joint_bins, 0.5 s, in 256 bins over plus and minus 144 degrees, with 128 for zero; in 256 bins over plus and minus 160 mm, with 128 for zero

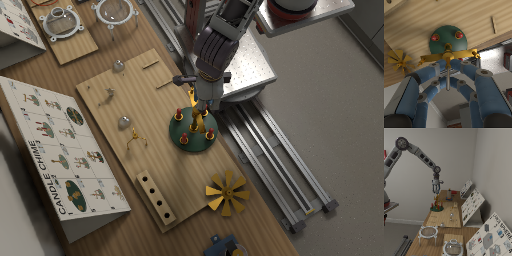R joints 58 28 102 0 50 137, 526 -464 209, 1 0 -100, -97 26 -1, 4, tips 18 -9 147, 18 11 146, -18 6 145, -18 -5 145. Torso joints 496. Base. Camera 928 -747 1143, -34 22 -92, 39 92 7

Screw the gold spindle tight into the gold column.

128 129 127 128 128 150 15 128 112 135 128 147 137 128 145 136 128 111 136 128 128 128 128
